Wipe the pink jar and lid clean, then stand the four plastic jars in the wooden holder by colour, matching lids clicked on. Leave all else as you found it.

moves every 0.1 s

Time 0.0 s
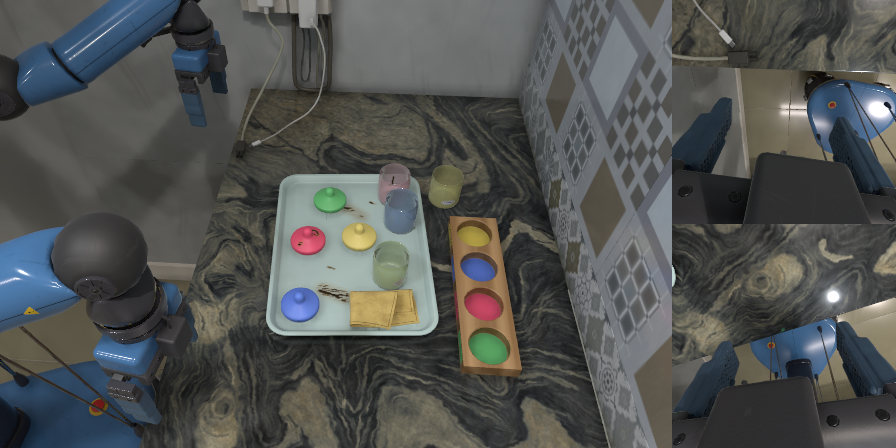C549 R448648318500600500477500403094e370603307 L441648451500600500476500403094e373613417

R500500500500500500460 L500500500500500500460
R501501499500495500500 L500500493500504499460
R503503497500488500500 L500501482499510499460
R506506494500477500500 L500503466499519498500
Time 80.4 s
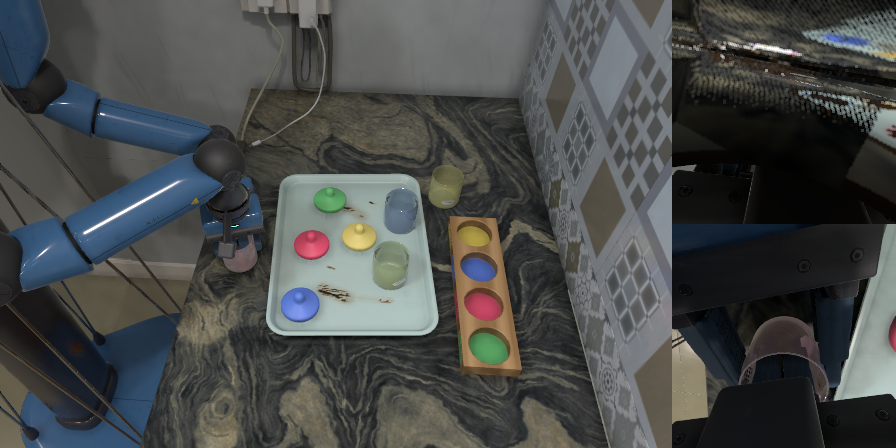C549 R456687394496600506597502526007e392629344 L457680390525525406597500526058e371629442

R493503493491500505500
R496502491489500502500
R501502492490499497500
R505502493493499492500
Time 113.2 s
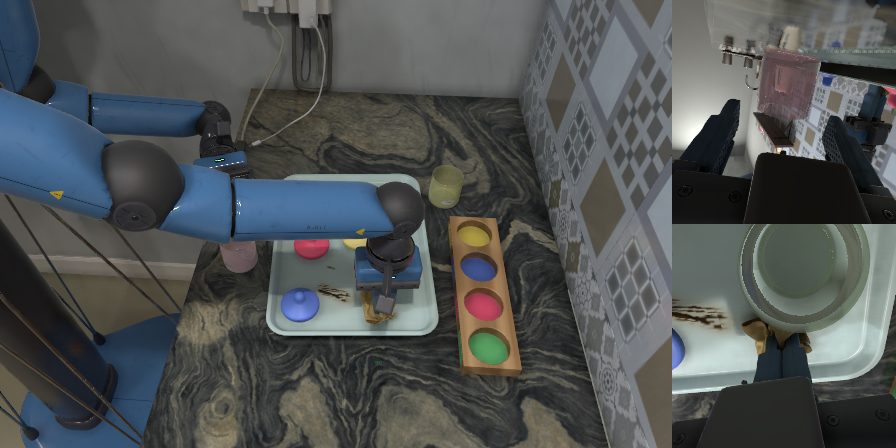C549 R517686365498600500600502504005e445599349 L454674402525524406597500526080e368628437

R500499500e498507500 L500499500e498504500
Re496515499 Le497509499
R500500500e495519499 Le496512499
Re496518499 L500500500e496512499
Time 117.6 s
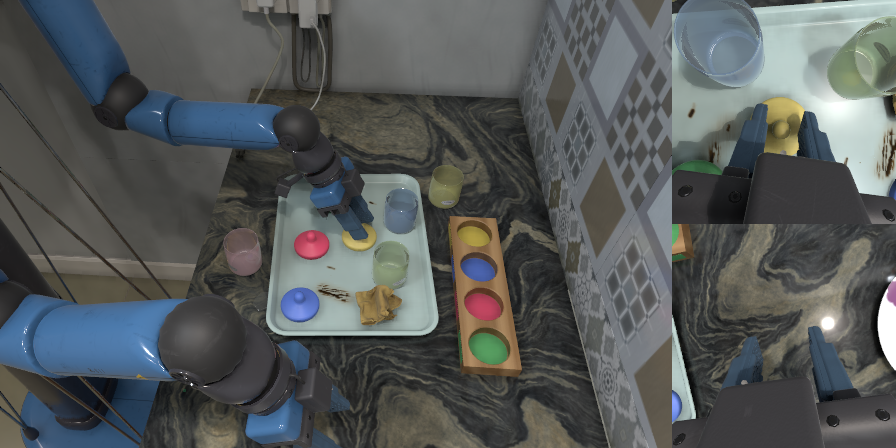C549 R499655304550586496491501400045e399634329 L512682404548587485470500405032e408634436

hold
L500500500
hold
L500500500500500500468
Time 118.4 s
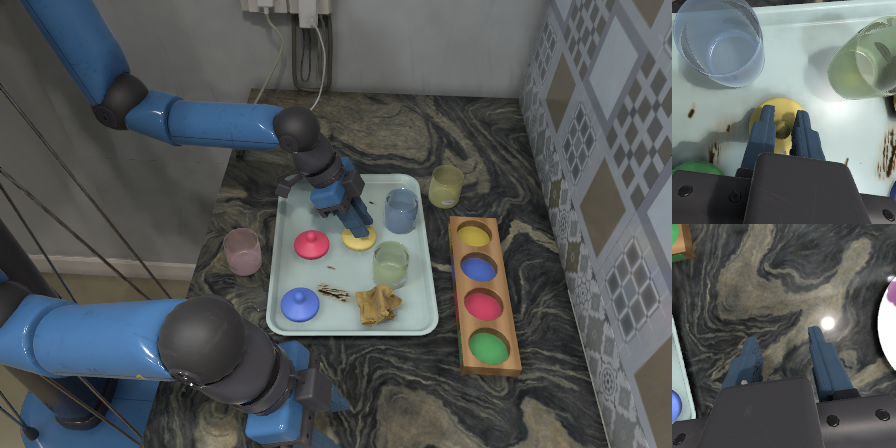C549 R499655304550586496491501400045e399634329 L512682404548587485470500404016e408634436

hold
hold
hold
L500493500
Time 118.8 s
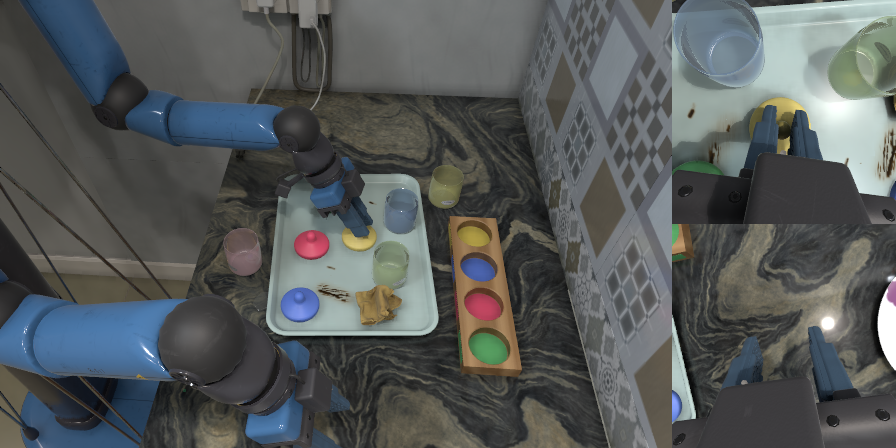C549 R499655304550586496491501400045e399634329 L512682404548587485470500404016e408634436

L500484500
L503469501500498500500
L509456503500495500500
L520454506500493501500
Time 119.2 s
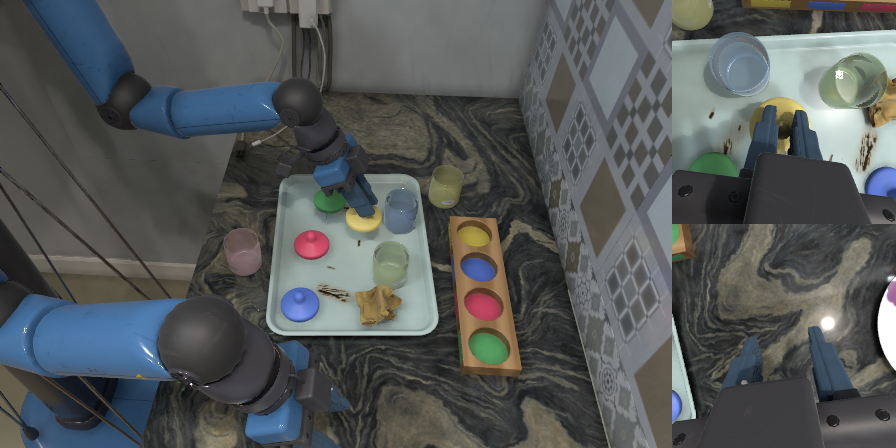C549 R499655304550586496491501400045e399634329 L515667405549586488475500403016e410633436

L533462509500491501500
L545481512500490500500
R501500500 L550499514501490500500
L540506512501493500500
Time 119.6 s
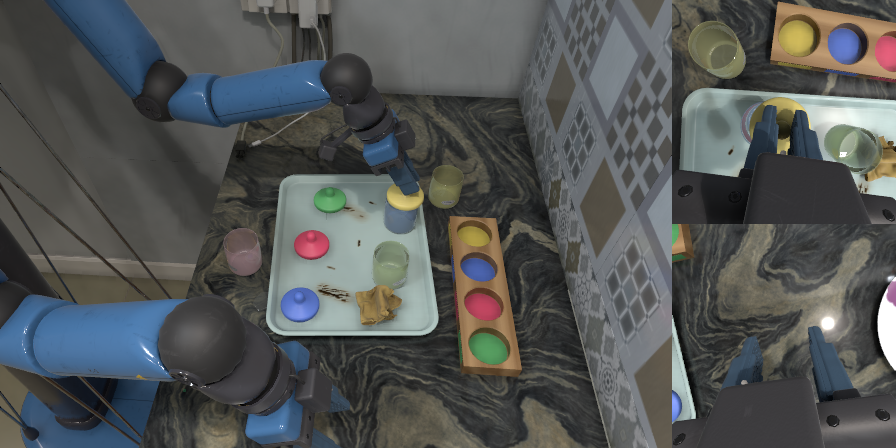C549 R499655303550586496491501400045e399634329 L535660409549587495489500401016e428626432

L526506508500495499500
L512503504
hold
hold
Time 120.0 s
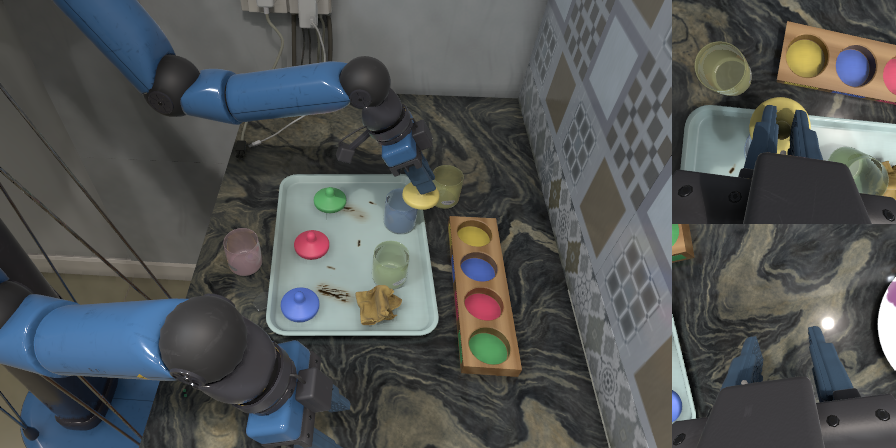C549 R499655304550586496491501400045e399634329 L539662411550587497492500400016e433623432

hold
L504501504
L510502511500500501500
L517502520500500502500
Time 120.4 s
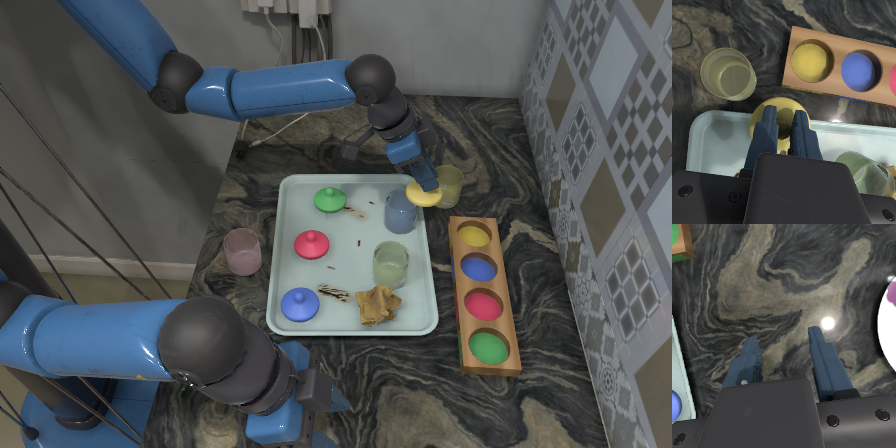C549 R499655303550586496491501400045e399634329 L542662414549587497492500400016e435622432

L523502529501500502500
L526503532501500502500
L525503531
L518501523500500501500
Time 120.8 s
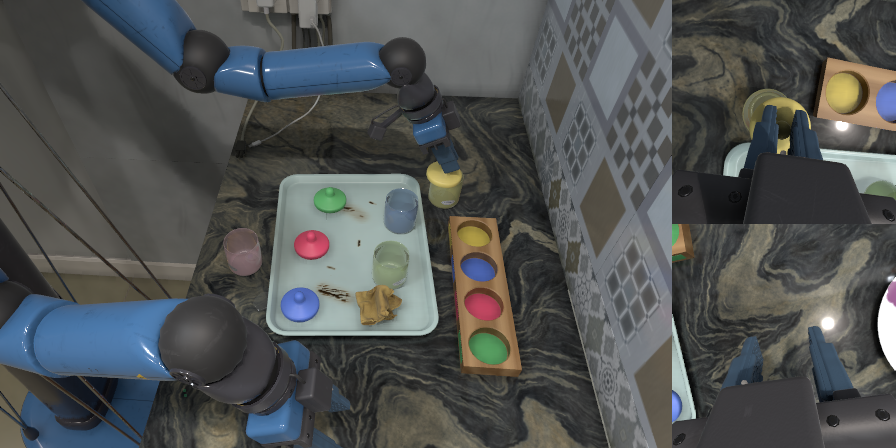C549 R499655304550586496491501400045e399634329 L554664428547588497492501400016e446615436

L511500514500500501500
L505502506
L501503501
L499506500
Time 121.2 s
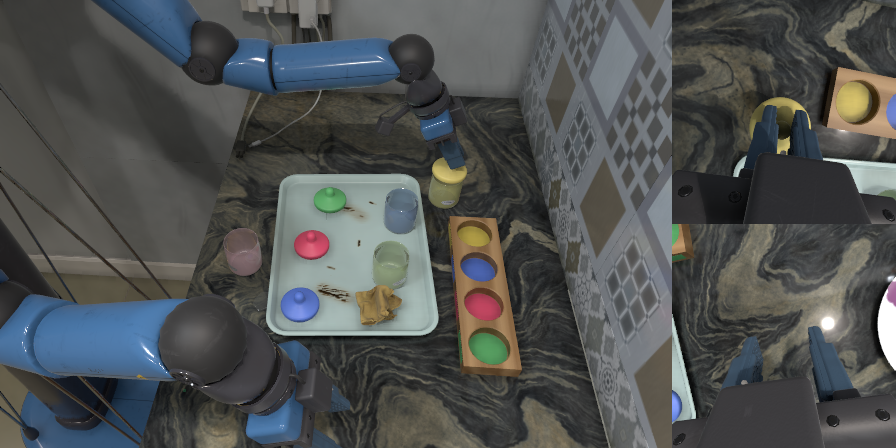C549 R499655303550586496491501400045e399634329 L556665430546589497492501400016e449613438

L499508500
L500510500
L500512500
L500512500
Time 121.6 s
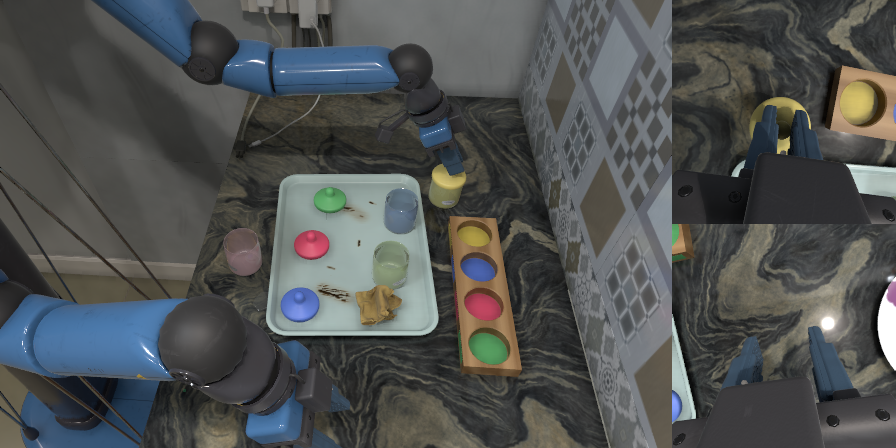C549 R499655304550586496491501400045e399634329 L556669430547588497492501400016e449612438

L498514500
L498514500
L499514500
hold
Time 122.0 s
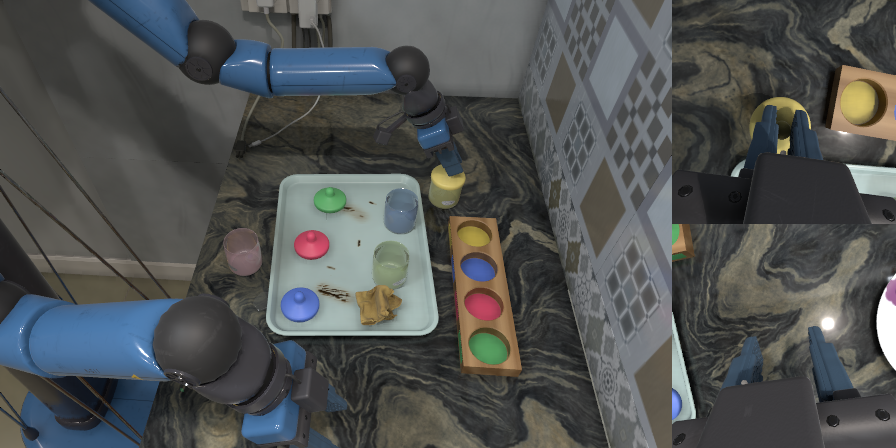C549 R498654303550586496491501400045e399634329 L556669430548588497492501400016e449612438

hold
L499509500
L499502500
L500491500
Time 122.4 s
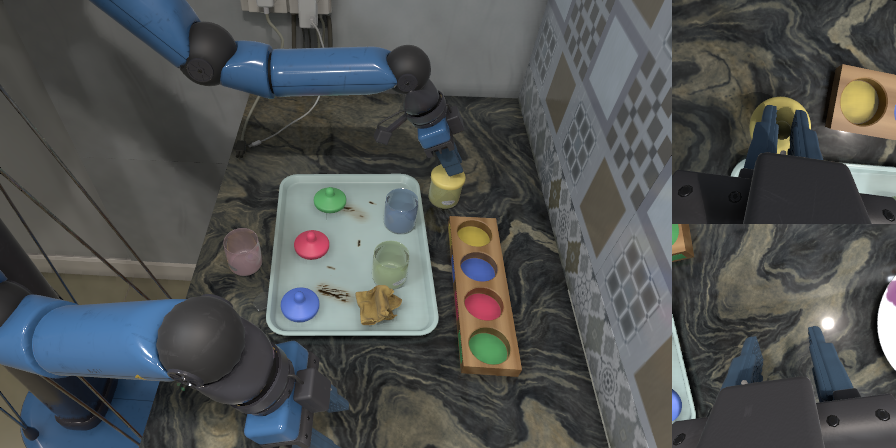C549 R499655303550586496491501400045e399634329 L556669430546589497492501400016e449613438

L501479498
L503467489500502500500
L506465478500504500500
L511475464500506500500
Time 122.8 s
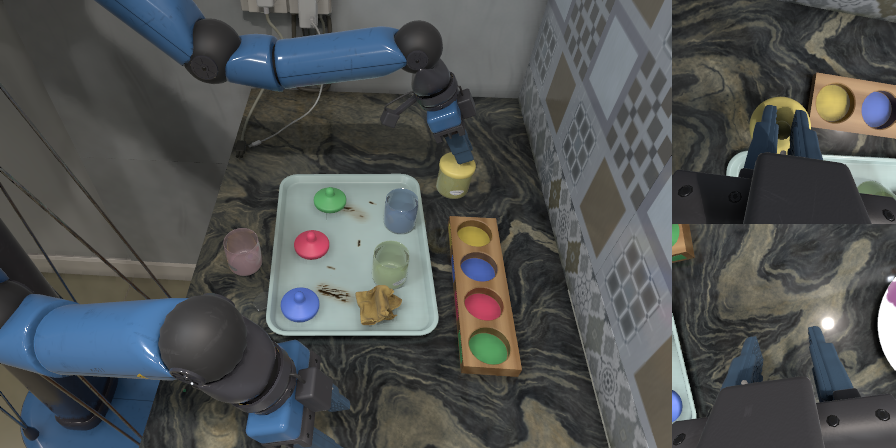C549 R499655304550586496491501400045e399634329 L558656423546589495488501401016e451611436

L516489454500507500500
L518502451500507500500
L517511455500507500500
L510512472
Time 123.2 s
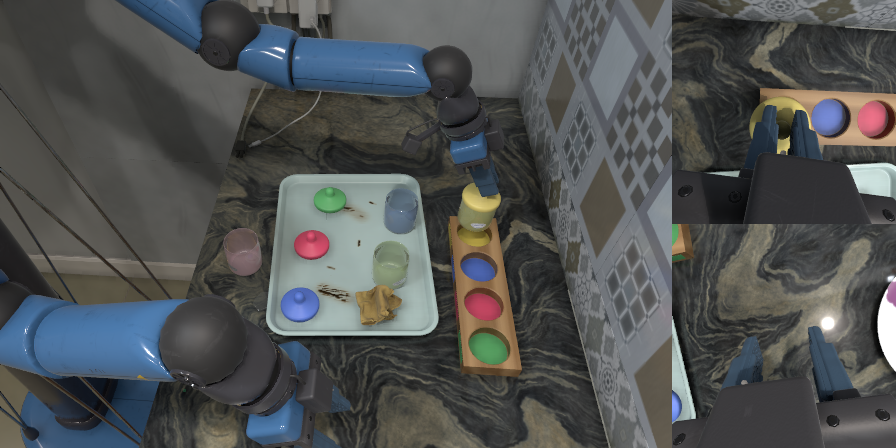C549 R499655303550586496491501400045e399634329 L565658402545589491478502403016e460599427

L502508490
L499504499
L499501501500501500500
hold
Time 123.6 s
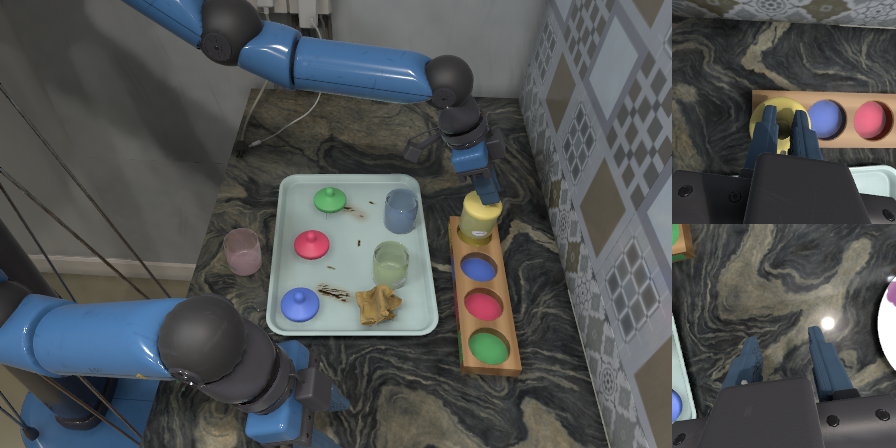C549 R499655304550586496491501400045e399634329 L565659402545589491477501403016e461596425

L500500500500500500500
hold
hold
hold
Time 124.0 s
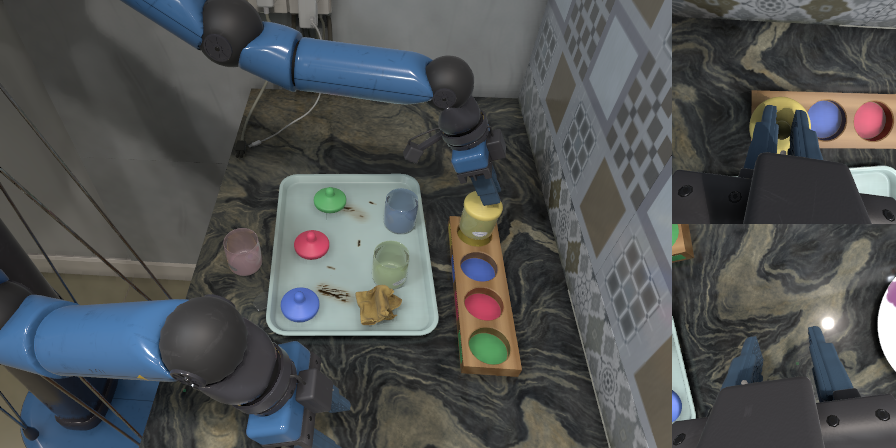C549 R499655303550586496491501400045e399634329 L565659401545589491477501403016e461596425

hold
L500501501
L500504501500500499500
L500508501
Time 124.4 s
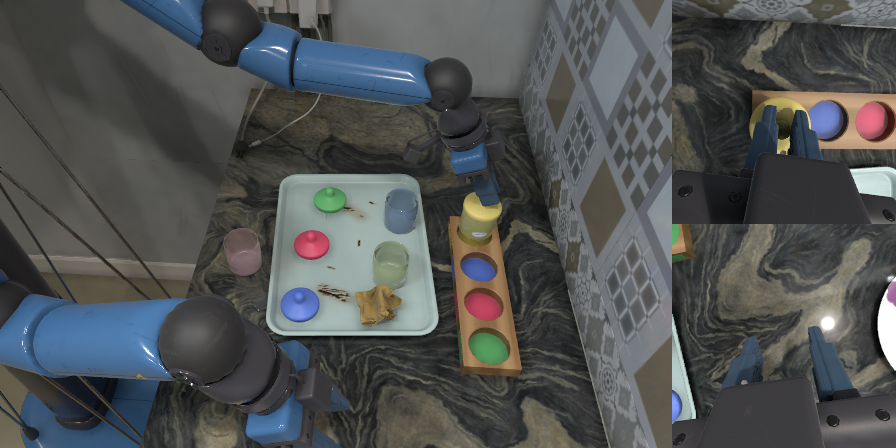C549 R499655304550586496491501400045e399634329 L565661402545589491477502403016e461597425

L499512501
L500513500
L500512500
L500509500
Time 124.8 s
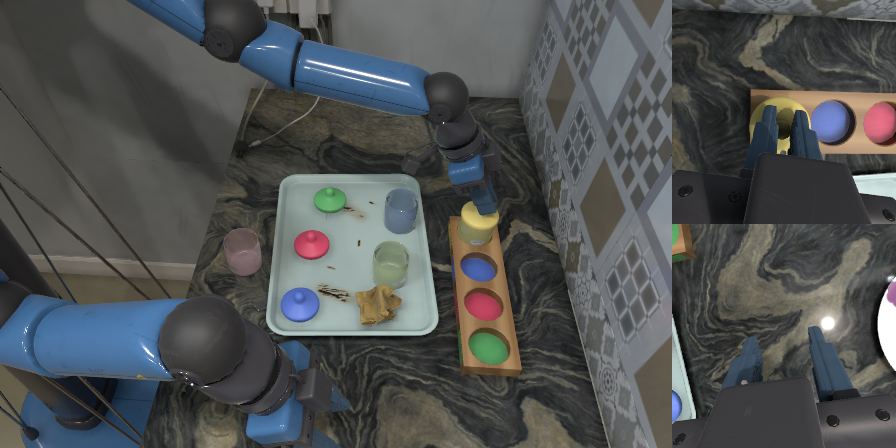C549 R499655304550586496491501400045e399634329 L565667402546589491477502403016e463595425

L499506500
hold
hold
hold
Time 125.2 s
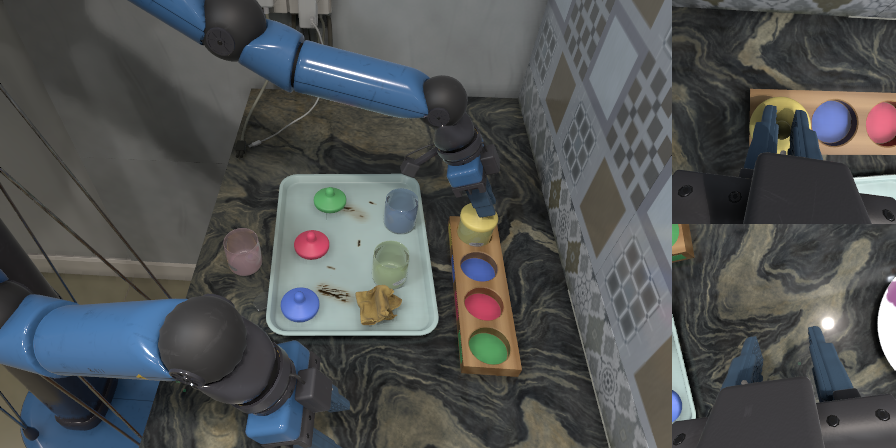C549 R499655304550586496491501400045e399634329 L565667402546588491477502403016e463594425

hold
L500500500500500500516
hold
hold
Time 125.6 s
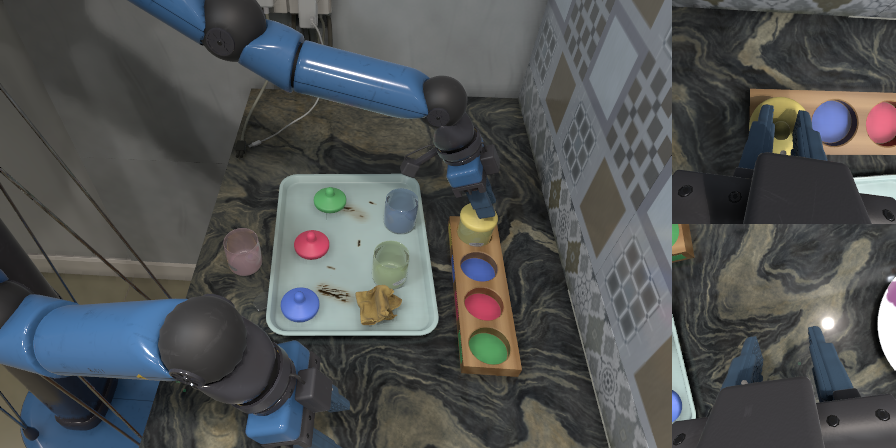C549 R499655304550586496491501400045e399634329 L565668402546588491477502403028e463594425

hold
hold
hold
hold
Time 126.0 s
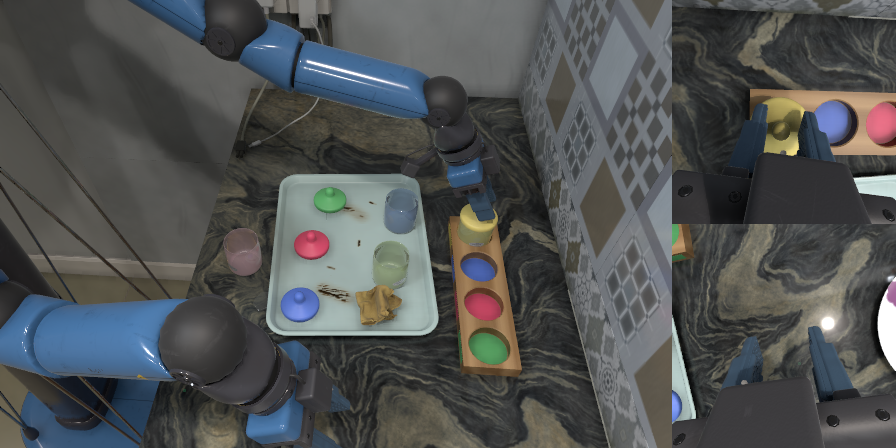C549 R499655304550586496491501400045e399634329 L565667402546588491477502403032e463594425

hold
L499496500
L496491501
L490486500
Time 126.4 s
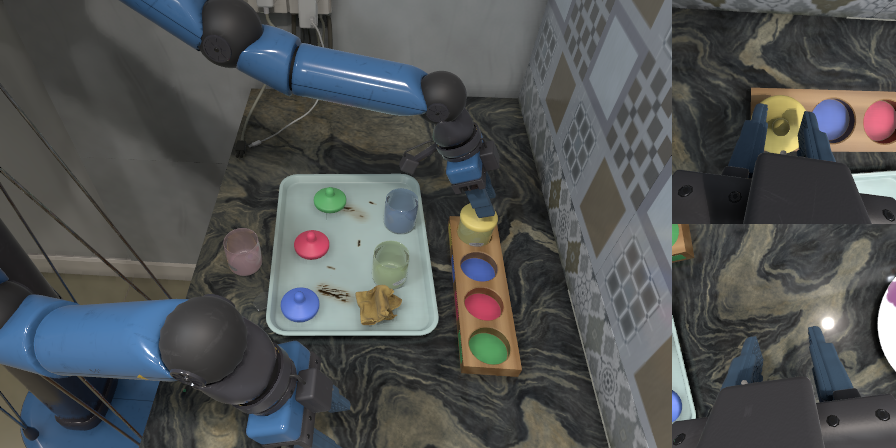C549 R499655303550586496491501400045e399634329 L564665402546588491477502403032e461597425

L482480499
L471484493499501499500
L457496485499501498500
L448505479499501498500
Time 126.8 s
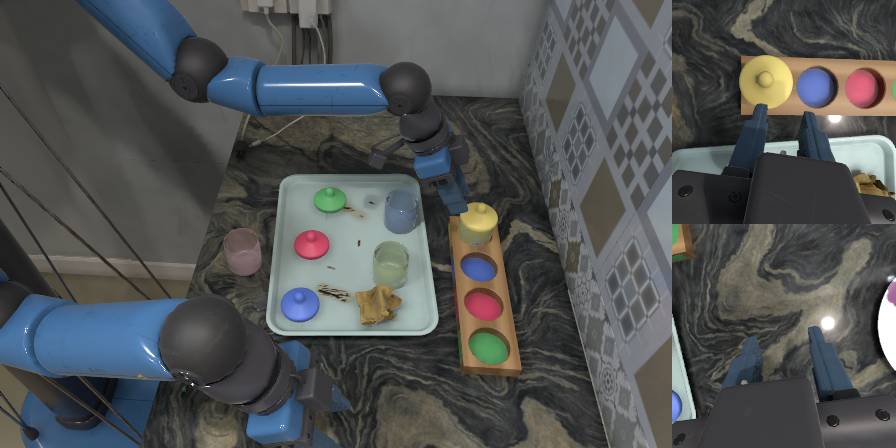C549 R499655304550586496491501400045e399634329 L548660398548587489476501403032e447613426

L445508476499502499500
L443509476500502499500
L443510476500502498500
L443510476499502498500
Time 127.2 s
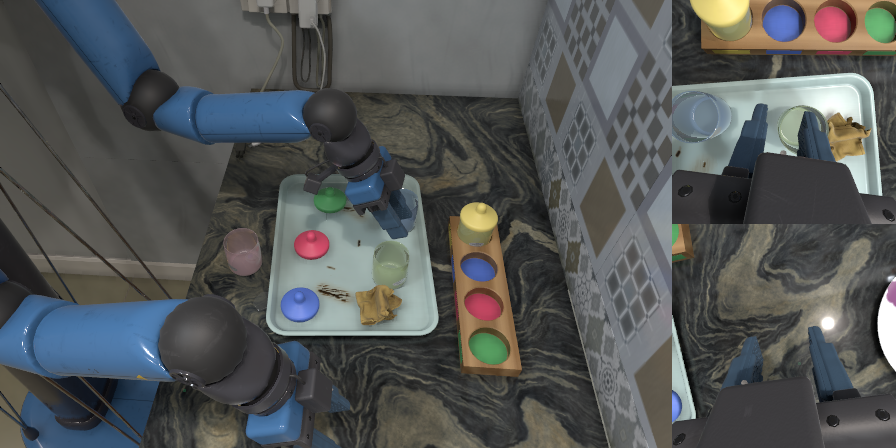C549 R499655303550586496491501400045e399634329 L523664388550586487473501404032e425627427

L443509476499502498500
L443509475
L443509475499502499500
L444509475499502498500
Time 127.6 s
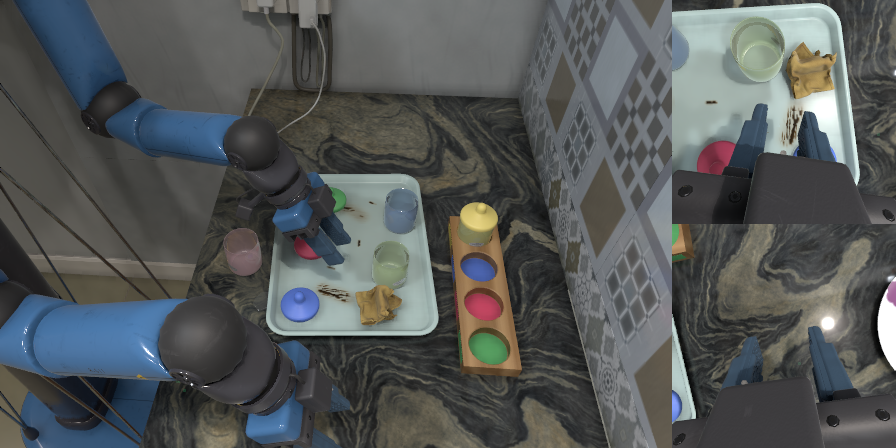C549 R499655304550586496491501400045e399634329 L498667377552584485471501404032e406634431

L445509476499502498500
L452508479
L466506486499501499500
L480504492
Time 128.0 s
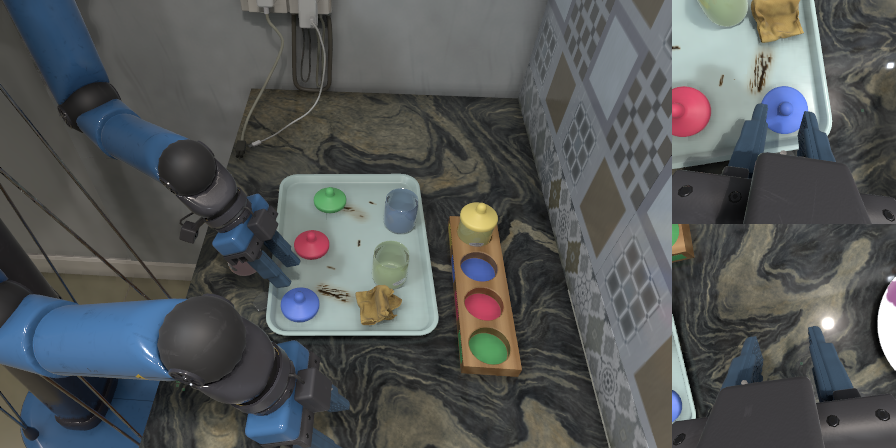C549 R499655304550586496491501400045e399634329 L479670370554583483469500405032e394636437

L492502496
hold
hold
hold
